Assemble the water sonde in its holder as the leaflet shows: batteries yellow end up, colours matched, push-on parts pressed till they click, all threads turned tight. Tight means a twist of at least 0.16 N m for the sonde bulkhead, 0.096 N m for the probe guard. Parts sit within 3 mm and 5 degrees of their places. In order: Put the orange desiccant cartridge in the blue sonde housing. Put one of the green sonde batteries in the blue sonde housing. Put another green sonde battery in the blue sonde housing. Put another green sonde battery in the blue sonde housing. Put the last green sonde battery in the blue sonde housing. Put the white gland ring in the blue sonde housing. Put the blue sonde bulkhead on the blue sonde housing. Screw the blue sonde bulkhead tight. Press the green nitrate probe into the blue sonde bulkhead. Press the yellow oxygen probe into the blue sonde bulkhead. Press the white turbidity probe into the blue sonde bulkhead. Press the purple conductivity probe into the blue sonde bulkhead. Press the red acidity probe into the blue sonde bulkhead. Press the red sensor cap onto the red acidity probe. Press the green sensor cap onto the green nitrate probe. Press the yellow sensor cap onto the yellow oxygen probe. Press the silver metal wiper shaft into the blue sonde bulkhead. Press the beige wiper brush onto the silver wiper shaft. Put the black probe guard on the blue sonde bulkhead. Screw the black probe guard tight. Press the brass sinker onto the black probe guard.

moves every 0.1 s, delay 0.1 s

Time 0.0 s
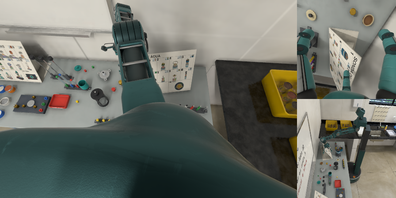C566 R466648375500600500525500597148t500416653i573542653m427542653e484570331 E515567

hold
R500499500500503500500t500506500i495497500m505497500
R500498502500508500500t500512500i490494500m510494500
R500497503499513500500t500511500i490494500m510494500
R500498504499517500500t500509500i491495500m509495500
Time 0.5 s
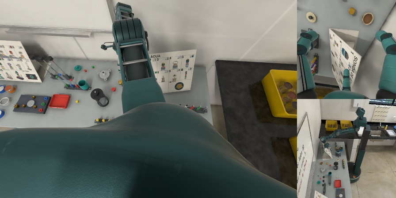C566 R466648376500600500533500595134t500425653i565538653m435538653e484569331 E515567

R500498504499514500500t500506500i491495500m509495500
Rt500505500i491495500m509495500
Rt500505500i491495500m509495500
Rt500507500i491495500m509495500
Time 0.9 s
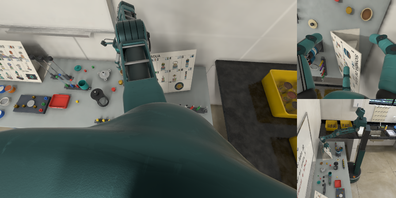C566 R466647377500600498547501588112t500433653i555532653m445532653e486570331 E515567

Rt500508500i491495500m509495500
Rt500508500i490494500m510494500
R500500500t500508500i490494500m510494500
Rt500508500i490494500m510494500
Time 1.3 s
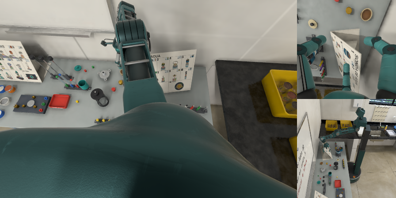C566 R466647377500600499546501589089t500442653i544525653m456525653e486570331 E515567

Rt500508500i490494500m510494500
Rt500508500i489494500m511494500
Rt500511500i489494500m511494500
Rt500512500i489493500m511493500
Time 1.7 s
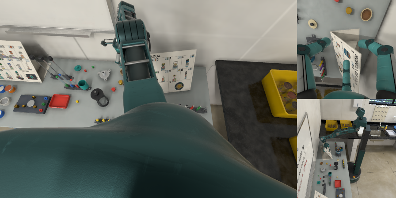C566 R466647377500600499546501589064t500452653i532518653m468518653e486570331 E515567

Rt500513500i490494500m510494500
Rt500513499i494497499m506497499
Rt500513499i496498499m504498499
Rt500503499i495497498m505497498
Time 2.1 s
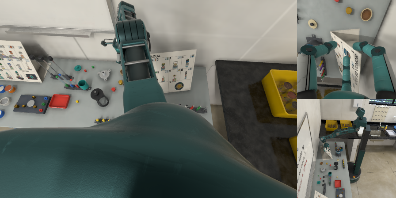C566 R466647377500600499546501589037t500468653i521512653m479512653e486570331 E515567

Rt500510496i484491493m516491493
Rt500503500i500500501m500500501
Rt500502501i504502502m496502502
Rt500500502 B500500502
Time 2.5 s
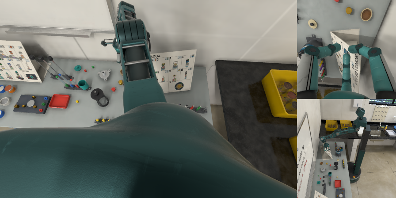C566 R466647377500600499546501589021t500477651i514508650m486508650e486570331 E515567

B500500509
B500500521
R499500500 B500500535
R498500500 B500500547
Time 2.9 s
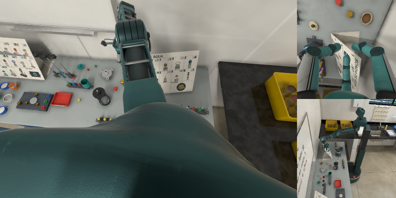C566 R466647377500600499546501589029t500477652i520511652m480511652e487570331 E515567

R497500499 B500500556
B500500564
B500500571
R500500500 B500500577
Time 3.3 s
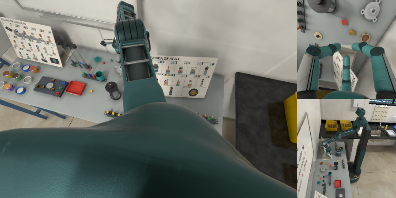C566 R465647376500600499546501589029t500477652i520511652m480511652e488569331 E515567

B500500579
B500500579
B500500577
B500500573
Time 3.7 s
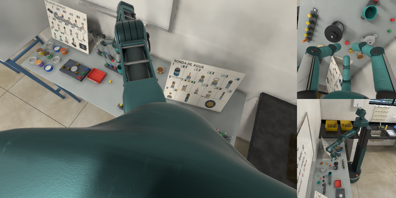C566 R465647377500600498546501589029t500477652i520511652m480511652e488570331 E515567

B500500567
B500500559
B500500549
B500500538
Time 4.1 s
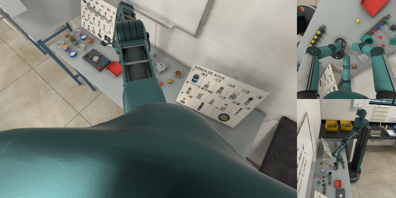C566 R465647377500600499546501589029t500477652i520511652m480511652e487570331 E515567

R502500500 B500500526
B500500514
B496500501
R502500500 B485500490
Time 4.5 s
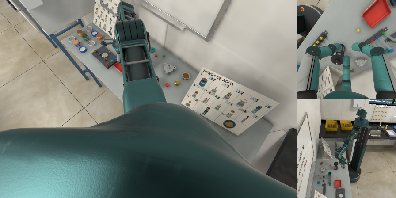C566 R466647377500600499546501589029t500477652i520511652m480511652e486570331 E515567

R501499499 B470501480
B457501473
R499496493 B447502468
B441502465
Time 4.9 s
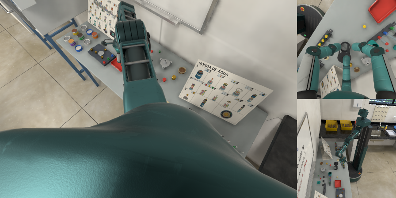C566 R465648376500600498546502589029t500477652i520511652m480511652e485570332 E515567

R500499498 B440502464
B443502466
B451501469
B462501477
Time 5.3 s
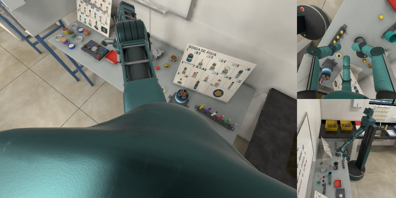C566 R466647377500600499546501589029t500477652i520511652m480511652e485570335 E515567

B475501485
R500501503
hold
hold
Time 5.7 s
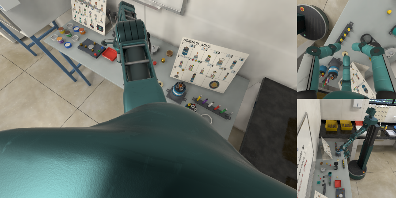C566 R466646377500600499546501589029t500477652i520511652m480511652e486570333 E515567

hold
hold
hold
hold
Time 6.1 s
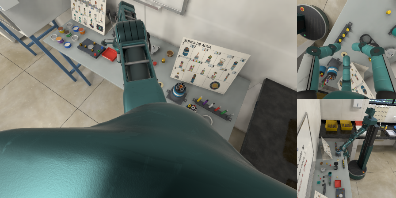C566 R466647377500600498546501589029t500477652i520511652m480511652e486570331 E515567

R501502501500501500500
R504507504500503500500
R509513506501506499500
R513518506502510498500
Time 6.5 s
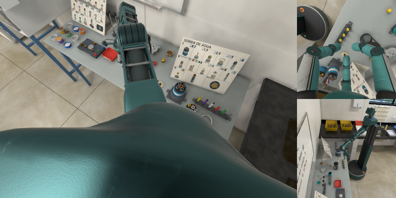C566 R467649377500600499549501587029t500477652i520511652m480511652e486572331 E515567

R516522505502513498500e511528496
R520526505502515498500e514538491
R523530504502517499500
R526533502502520499500
